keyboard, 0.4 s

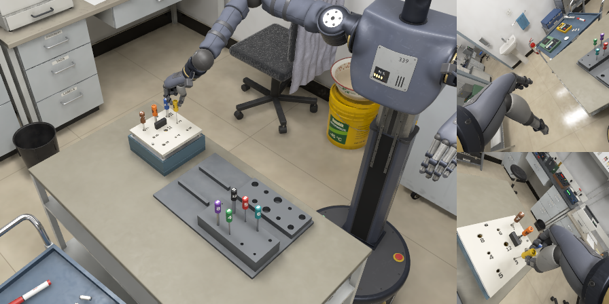R -191 1094 1415, -1 100 4, -97 -2 26, 6, tips 16 33 124, 16 62 125, 6 45 65, -10 42 58, -21 41 52. L 492 802 825, 0 100 0, 75 0 67, 96, tips 15 12 123, 21 -106 124, 4 -106 125, -13 -107 122, -28 -104 102. Base. Camera 2143, 0 69 73, 100 0 0

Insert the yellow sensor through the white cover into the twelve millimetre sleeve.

R> f18 x6 thumb 0 -4 1 index -1 4 2
